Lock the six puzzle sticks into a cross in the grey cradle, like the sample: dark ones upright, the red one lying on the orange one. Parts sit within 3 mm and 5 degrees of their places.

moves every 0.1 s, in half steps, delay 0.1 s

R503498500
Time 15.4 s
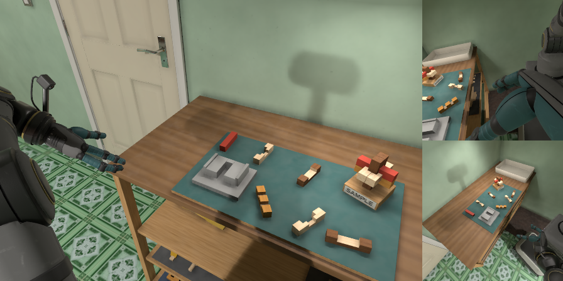C535 R445588368561560552556513418081t513490603i518589604m503590605e444553301

R503494500
R503480500e500482500
R503462498e500462500
R503448498e500446500
R503446498e500444500
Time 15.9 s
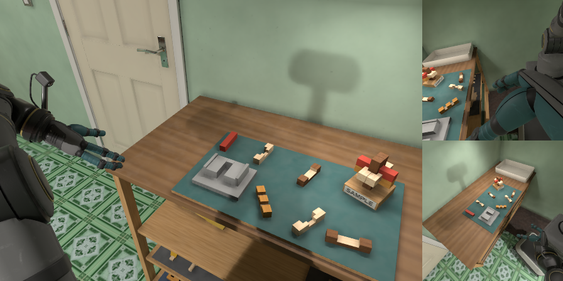C535 R445586368561560552556513418081t513490603i518589604m503590605e444551301

R503458500e498456501
hold
hold
hold
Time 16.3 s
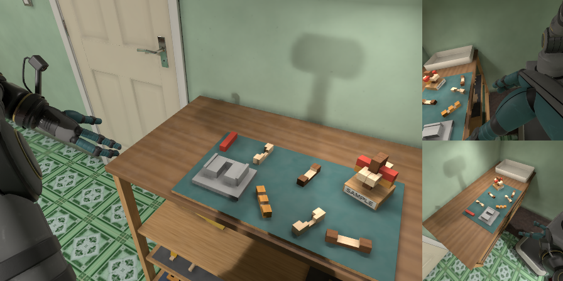C535 R445579368561560552556513418081t513490603i518589604m503590605e444544301

hold
hold
B502504503
B507512508
B514523515
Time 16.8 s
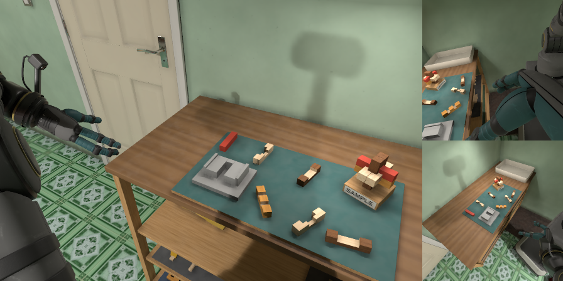C535 R444578368561560552557513419081t513490603i518589604m503590605e444543301

B520533521
B525542527
B529550532
B532556535
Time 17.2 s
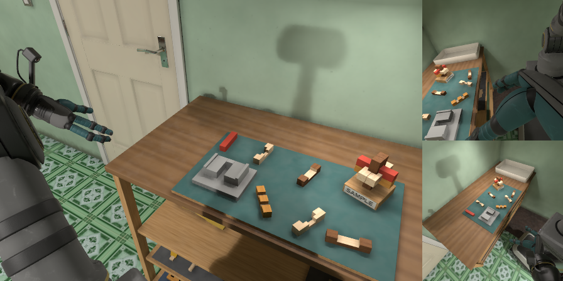C535 R436578381558560555561513422081t513490603i518589604m503590605e439544314

B534559538
B535560539
B535560539
B533557536
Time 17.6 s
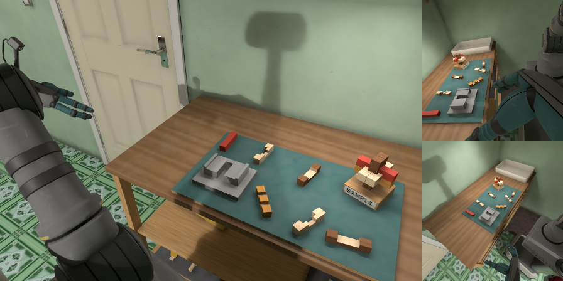C535 R416578405552560561569513429081t513490603i518589604m503590605e427544338

B530553533
B526546529
B522537524
B516527518
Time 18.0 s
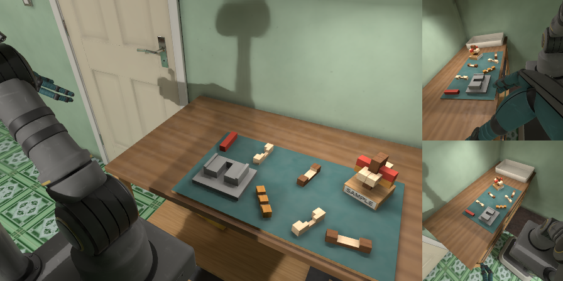C535 R396578425546560566575513436081t513490603i518589604m503590605e414543359

B510516511
hold
hold
hold
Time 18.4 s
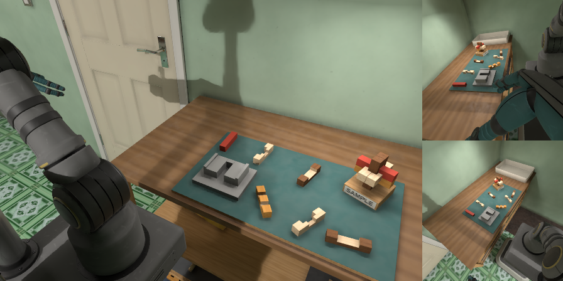C535 R389578431544560567578513438081t513490603i518589604m503590605e408543366

hold
R501500502
hold
hold
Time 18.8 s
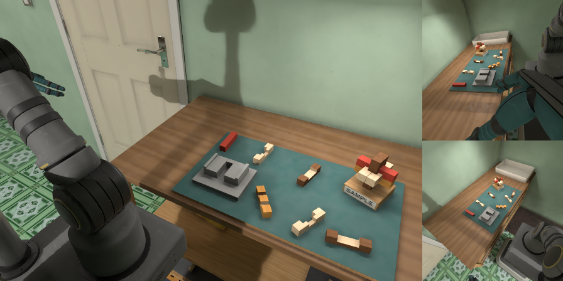C535 R389578431544560567578513438081t513490603i518589604m503590605e408543366

R521494499507502508500t500504501i500497501m500496500
R542488498515506514500t500509501i500491501m500491500
R581490495520510516500t500511501i500489501m500488500
R612496493522512516500t500513500i500488500m500488500
R635502492519516512500t500511500i500490500m500488500
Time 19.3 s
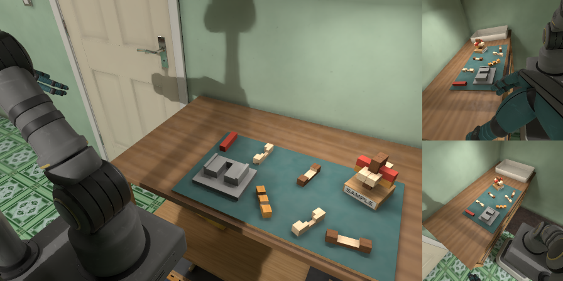C535 R394577431542558570575520438070t513498605i518580606m503581605e413539363

R645508492517518511500t500505500i500497500m500498500
R649510491511522507500t501520498i500487499m500492499
R649512491508524506500t500503500i500497500m500497500
R648516487503526503500t501514498i500491499m500493499
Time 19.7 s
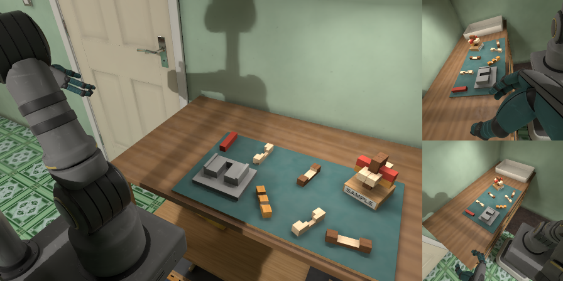C535 R415578430545553572568531434048t513511605i518570606m503572605e427531357

R649518485501528502500t500493500i500503500m500500501
R647524479498528501500m500501500
R646526475497530499500
R643530472496530499500i500502500m500501500
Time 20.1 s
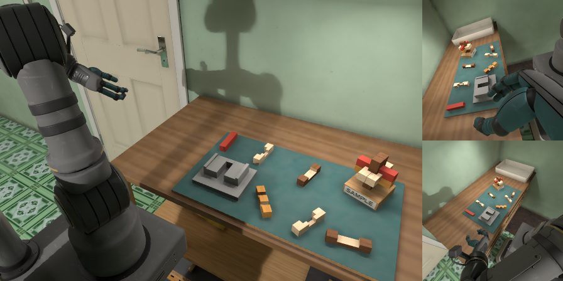C535 R438581428554553565558533426042t513513604i518567605m503568605e436529352

R641534468496530499500
R640538465494530500500
R639540461493530498500
R636542460491530499500
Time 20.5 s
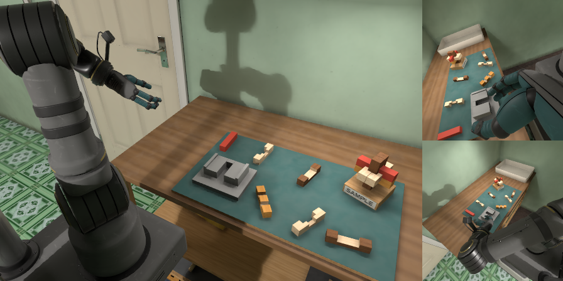C535 R460586423564554555545531417047t513510604i518569605m503569605e441528350

R635544456491530499500
R632548453489530499500
R631550451489530499500
R629554450489530499500
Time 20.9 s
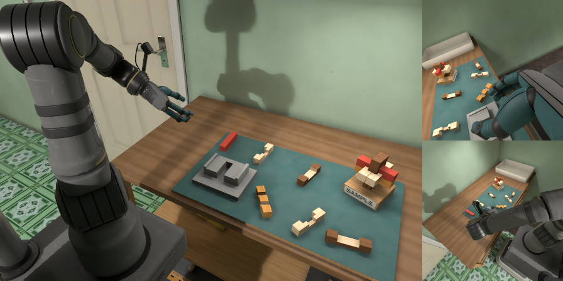C535 R482593416572556541531527409047t513510604i518569605m503569605e443528350

R628556448490530501500
R625558445490530501500e494514557
R623560441490528501500e496520567
R620560438490528501500
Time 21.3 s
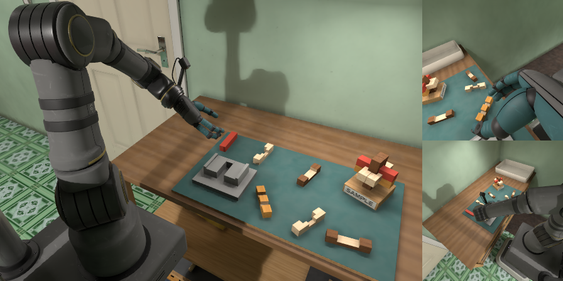C535 R502602408577558526516522404047t513510604i518569605m503569605e443529357

R617562434490526501500
R615566433490526501500
R611570430490526501500
R608572427490524501500
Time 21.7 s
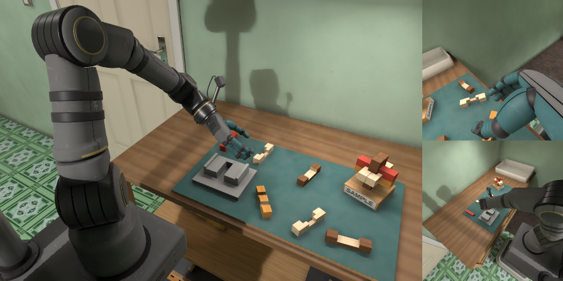C535 R520611397580560511501516401047t513510604i518569605m503569605e444534370

R605576424492522501500
R601578423492522501500
R597580420492522503500e568574570
R595582419492522503500
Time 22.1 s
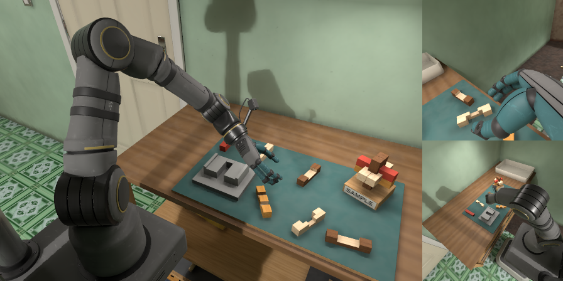C535 R537623385580560497488511401047t513510604i518569605m503569605e451542383

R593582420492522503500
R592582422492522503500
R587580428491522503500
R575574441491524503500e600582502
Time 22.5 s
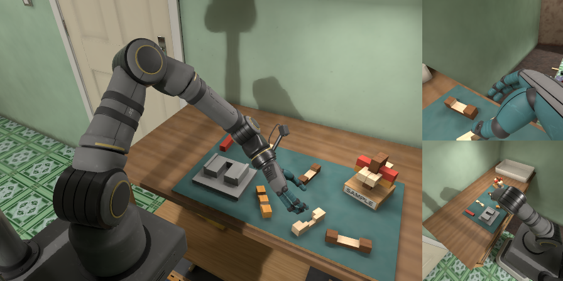C535 R551635372578561484476506403047t513509604i518569605m503569605e464555391

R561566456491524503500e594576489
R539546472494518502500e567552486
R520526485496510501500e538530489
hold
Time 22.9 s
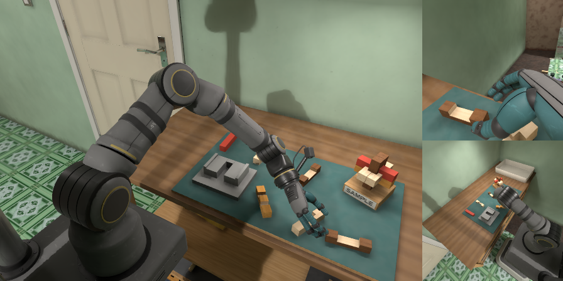C535 R562646364574561471463500407047t513510604i518569605m503569605e478567391

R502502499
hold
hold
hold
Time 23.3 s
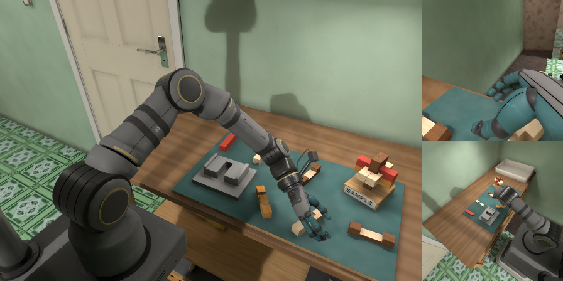C535 R563647363573561469462500408047t513510604i518569605m503569605e480569390

R517492507500504500500
R537486515500508500500
R565486524499512498500e552540474
R582492531499514498500e568564464
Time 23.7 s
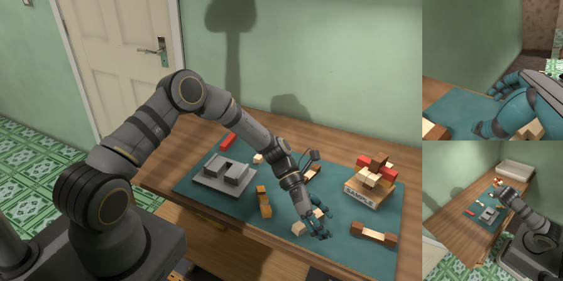C535 R565647364573561468460500408047t513510604i518569605m503569605e482570390

R584504528499516498500e572584456
R570512520499514498500e563592462
R544512512
R523508505
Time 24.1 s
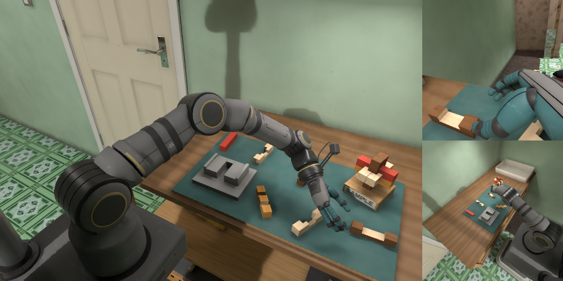C535 R577646368570560462453499412047t513509604i518569605m503569605e492581384

hold
hold
hold
hold
R512514498502502499500t500506500i500495500m500495500
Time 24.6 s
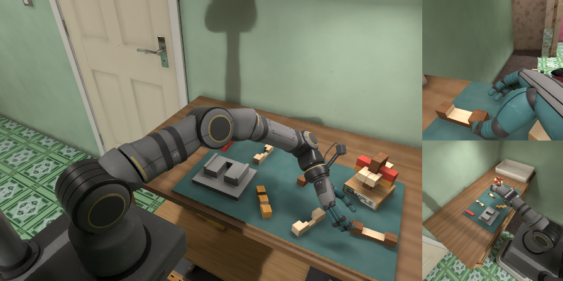C535 R579647369570560461452499413047t513509604i518569605m503569605e495586382

R524528496
R527536493i500495500m500495500
R524534490t500504500i500495500m500495500
R514524491499500498500t500503500i500495500m500495500
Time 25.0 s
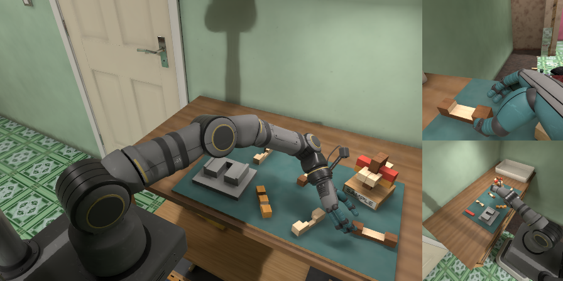C535 R582651369570560461451500413037t513514604i518564605m503564605e497592380

R509516495t500503500i500495500m500495500
Rt499504500i500495500m500495500
Ri500495500m500495500
Rt500504500i500495500m500495500
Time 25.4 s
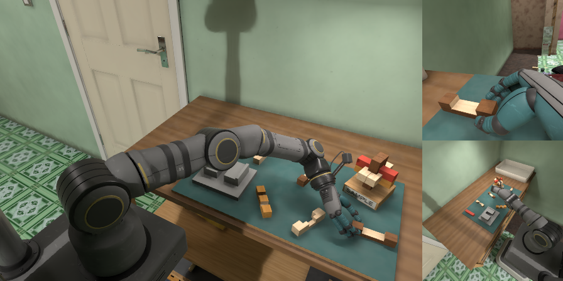C535 R584654367570559460451500413028t513518604i518558605m504558605e498598378

Rt500504500i500495500m500495500
Rt500504500i500495500m500495500
Ri500497499m500499499
Rt501513497i500492497m500497498
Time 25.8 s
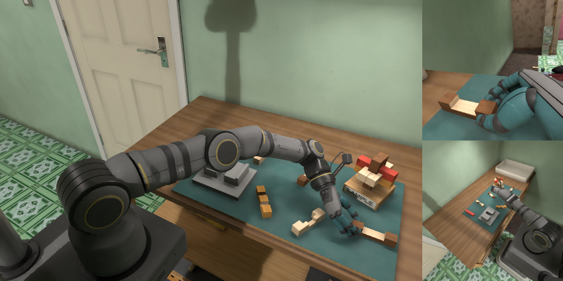C535 R584654367570559460451500413021t513520605i518554606m504553606e498598378

Rt502522493i499487495m500494497
Rt503524491i499486494m500493497
Rt503525491i499484494m500491497
Rt504524492
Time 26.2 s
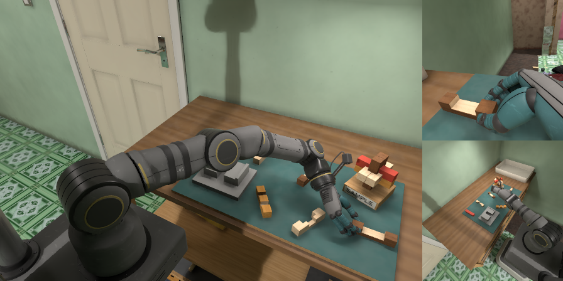C535 R584654367570559460451500413018t513522604i517553605m503553605e498598378

Rt504523492i500487496
hold
Rt502524491
Rt501523492i499486495
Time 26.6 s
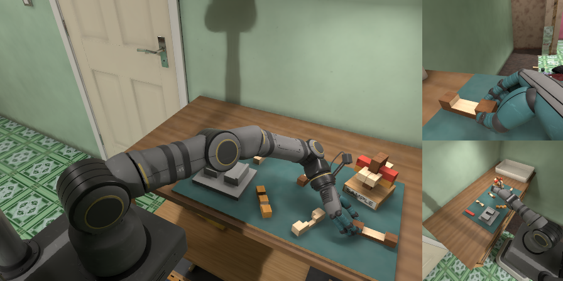C535 R584654367570559460451500413018t514523604i518553605m503553605e498598378

Rt500523492
hold
hold
hold
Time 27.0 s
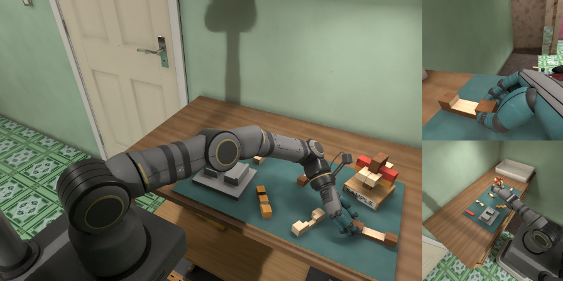C535 R584654367570559460451500413018t513523604i519553606m503553605e498598378

hold
R492478503514506504500
R484460508525512506500
R470444517539516508500e504384486
R456442526543520508500e498378475
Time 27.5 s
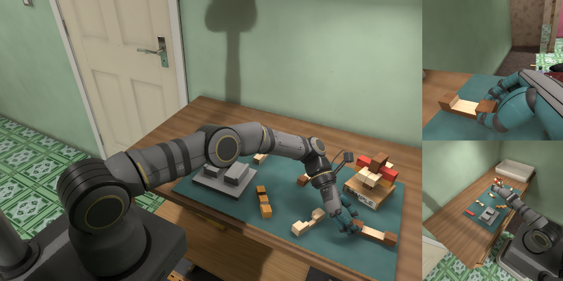C535 R584653368569561461450502414018t513523604i519553606m503553606e498594378

R447444531547520507500e495376468
R442446535547522507500e490388463
R440448535546524505500e489400455
R436450537547526507500e488410451
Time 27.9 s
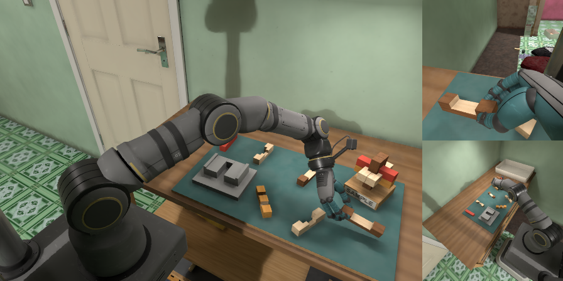C535 R576644372563572471440522423018t513523604i519553606m503553606e498575374

R435452539545526508500e488420445
R433452540545528508500e486428441
R432454542543528508500e489436438
R430456543543530508500e489444436
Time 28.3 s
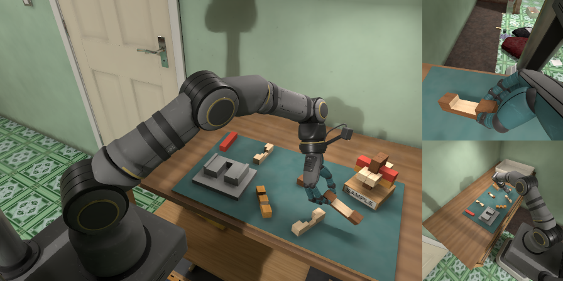C535 R566637378557580482429536439018t513523604i519553606m503553606e496561367

R429456546542530511500e489452436
R426458549542532511500e489458436
R425458551541532514500e489464436
R421460554541532514500e489470436
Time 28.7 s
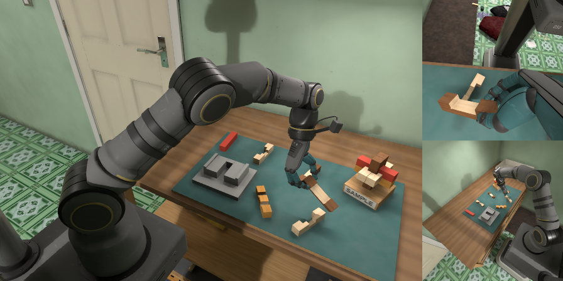C535 R554630386551586492420544460018t513523604i519553606m503553606e493553357

R422462556541532515500e489476438
R420464557539532516500e489482438
R422468556540534518500e494488439
R423472554539532521500e499496437
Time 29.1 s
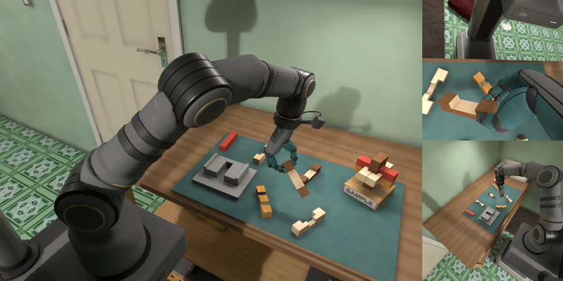C535 R542624395545589503412545484018t513523604i519553606m503553606e491548347

R428476550539532522500e503504434
R432480549540530524500e508512432
R435484545540530524500e513522428
R437488545540530524500e516534425
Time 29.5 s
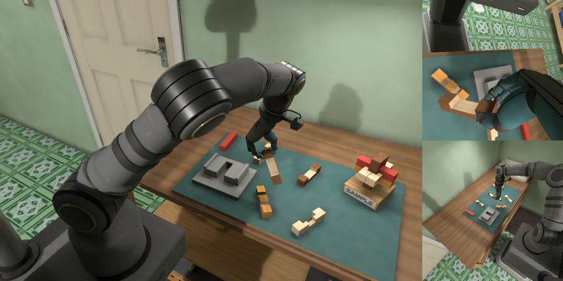C535 R530621403537592514407536508018t513523604i519553606m503553606e491547338

R442492541540528524500e522546423
R446496540540528524500e524558422
R449500536541526526500e526570421
R451504536543524526500e527582423
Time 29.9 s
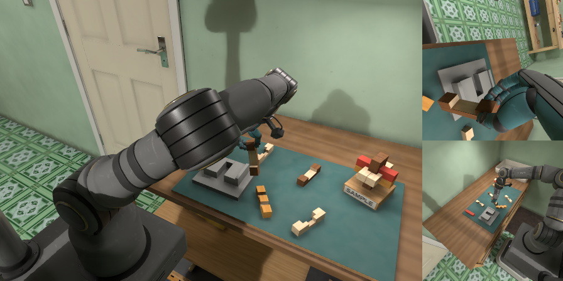C535 R520619410529592528406521528018t513523604i519553606m503553606e494553326

R450508534543524526500e523592425
R453510531543522526500e520604428
R460518526542522524500e515614433
R469524521539520522500e509616440
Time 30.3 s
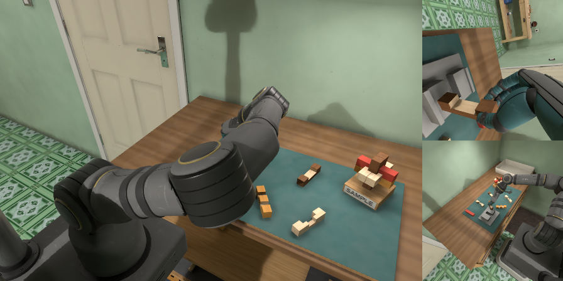C535 R512620416521587545410500543018t513523604i519553606m503553606e498566315

R481520513529514516500
R490512508518508509500
hold
hold
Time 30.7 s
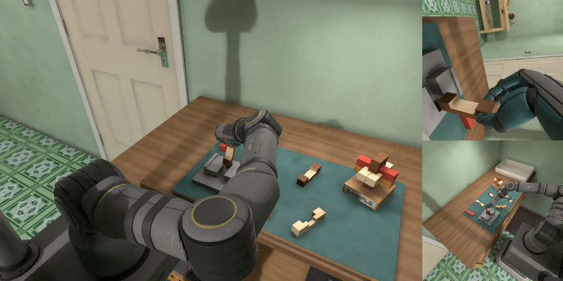C535 R508623419518580557414484549018t513523604i519553606m503553606e499580307

hold
hold
R500508500503500501500
R498516501e502528495
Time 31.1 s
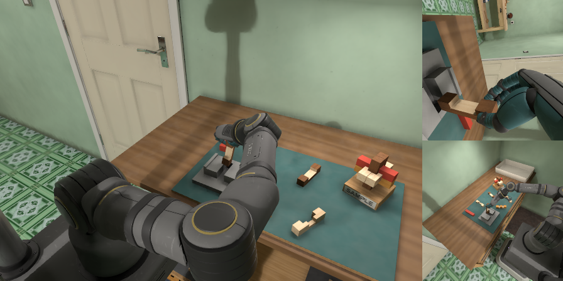C535 R508623419518579559415483549018t513523604i519553606m503553606e499581307

R500518500e502534495
R502514499503500501500e501530496
R506508498e501522497
R509504497500500500500
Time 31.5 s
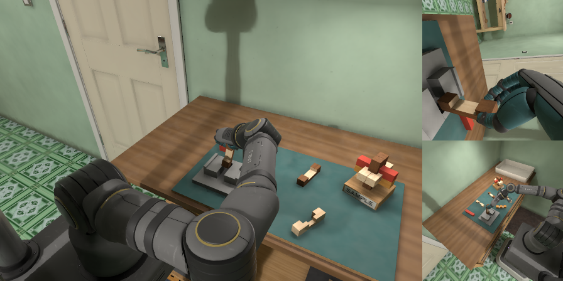C535 R508626419517578560415481549018t513523604i519553606m503553606e499585306

R504502499496500495500
R495508504492500490500
R484512510490500482500
R479518513486500477500
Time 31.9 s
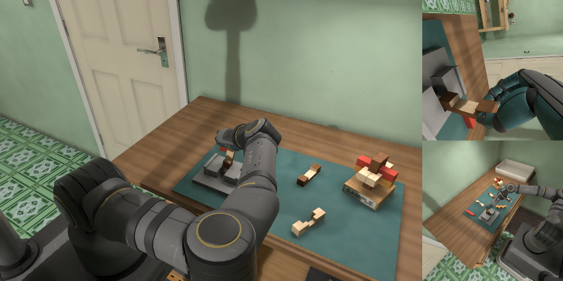C535 R508627419519579558414485549018t513523604i519553606m503553606e499586306

R481524517486500477500
R483526518487500479500
R491524516
R498518513497500492500
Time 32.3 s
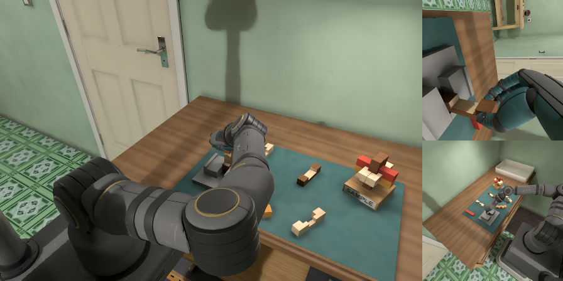C535 R505630421529580553413498550018t513523604i519553606m503553606e500578310

hold
R501506504501500497500
hold
hold
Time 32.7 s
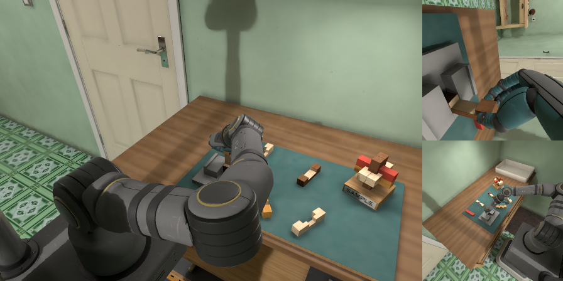C535 R505632422530580552413500550018t513523604i519553606m503553606e501577312

hold
Rt502517495i499489497m500493498
Rt501506499i500496499m500498499
Rt500499500i500501500m500501500
Rt500499500i500501500
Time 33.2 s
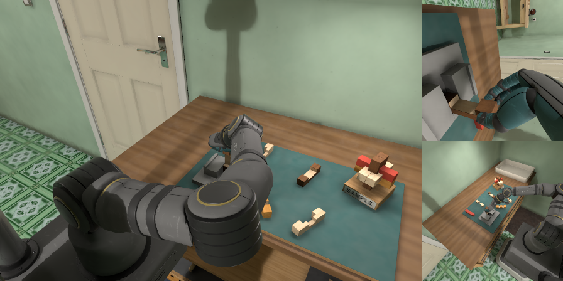C535 R505632422531579553413501550019t513522604i519554606m503553606e501576312

Rt500499500i500502500m500502500
Rt500498500i500502500m500502500
Rt500495500i500506500m500507500
hold
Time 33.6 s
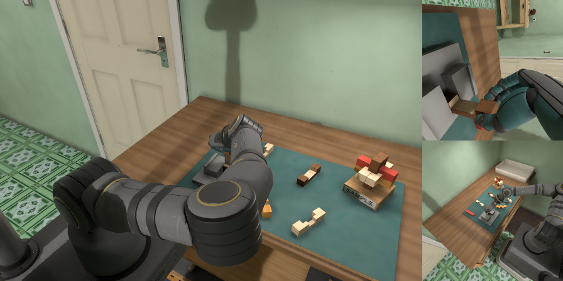C535 R505632422531579553413501550023t513520605i519556606m503556606e501576312

Rt500498500i499504500
Rm501501499
Rt500501500
hold
hold
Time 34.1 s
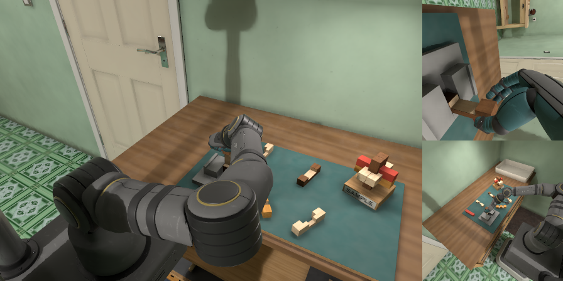C535 R505632422531579553413501550032t513517605i518561606m504561605e501576312

R502474499502506506500t500495500i500505499m500505500
R505448496504512511500t500492500i500508499m500508500
R518432492505520521500
R534432488507526527500i500504500
R552444486507532533500e488526472
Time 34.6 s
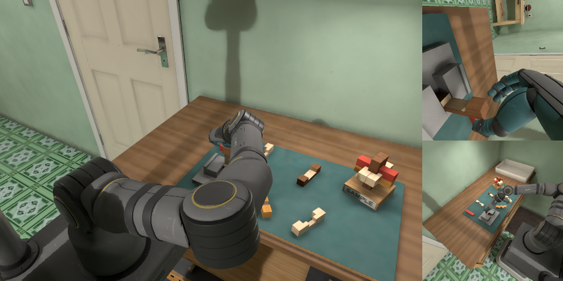C535 R506627422530580552416496554045t513511605i518568605m504568605e499575310

R564456484508534535500e493540475
R566470482509536537500e493546475
R564478482510536537500e497552480
R557488481510536537500
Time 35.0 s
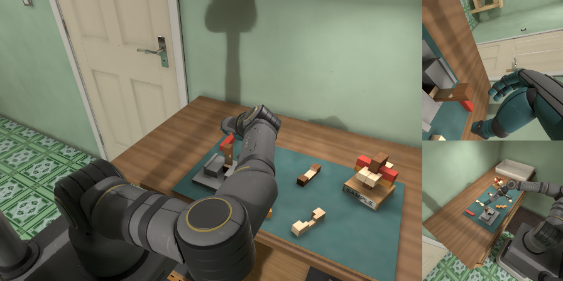C535 R514619419524583551429479567047t513509605i518569605m504569605e498580306

R552492480510536537500
R548498479509536537500e488536477
R546500480509536537500e489536480
R542502479509536537500e486534477
